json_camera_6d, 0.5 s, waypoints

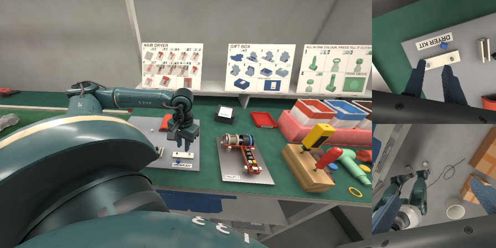R 394 202 -15, 0 78 63, 68 46 -57, 110. L -11 91 510, -1 78 63, -82 -37 44, 27. Base. Head 47 39. Camera 521, 0 -78 -63
{"right": {"position": [0.394, 0.202, -0.015], "rotation": [0.731, -0.430, 0.530, 0.682, 0.461, -0.567], "gripper": 0.110}, "left": {"position": [-0.011, 0.091, 0.510], "rotation": [-0.575, 0.513, -0.637, -0.818, -0.366, 0.443], "gripper": 0.027}, "base": [0.000, 0.000, 0.000], "head": [0.819, 0.681]}

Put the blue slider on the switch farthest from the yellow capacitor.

{"right": {"position": [0.394, 0.202, -0.015], "rotation": [0.731, -0.430, 0.530, 0.682, 0.461, -0.568], "gripper": 0.110}, "left": {"position": [-0.039, 0.138, 0.544], "rotation": [-0.607, 0.497, -0.620, -0.795, -0.386, 0.468], "gripper": 0.027}, "base": [0.000, 0.000, 0.000], "head": [0.818, 0.681]}
